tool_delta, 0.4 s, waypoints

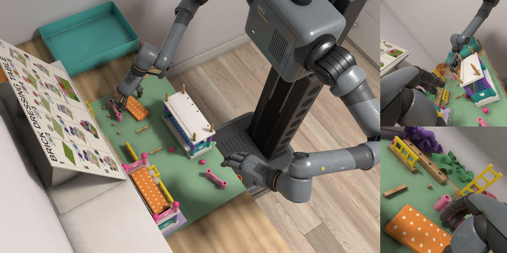R -156 1372 907, -1 100 -1, -72 -2 -69, 72, tips 17 3 124, 28 90 125, 6 91 124, -13 40 67. L 241 1166 522, -27 94 21, 74 34 -58, 96, tips 17 13 122, 29 -107 123, 6 -107 125, -18 -106 121. Base. Camera 1415, 5 86 50, 100 -6 0

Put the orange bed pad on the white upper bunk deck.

R500500514500500500500t500500500i500500500m500500500r500500499 L500500500t500500500i500500500m500500500r500500500
